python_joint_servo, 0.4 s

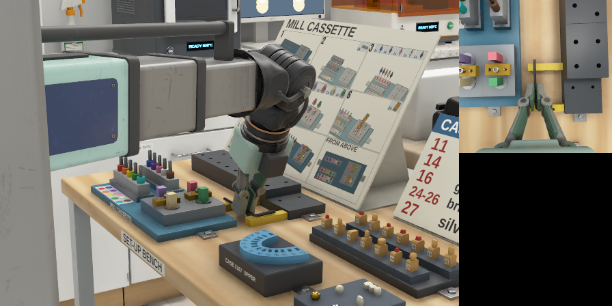R joints 66 87 93 93 23 -77 -70, 405 -591 22, 42 0 -91, 0 -100 1, 4. Torso joints 625. Camera -529 -24 390, 84 -49 -25, -50 -86 -1
arm.servo_j([1.158, 1.513, 0.093, 0.093, 0.408, -1.342, -1.219])
arm.gripper.move(0.004)
torso.move(0.625)

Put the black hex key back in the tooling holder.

arm.gripper.move(0.018)
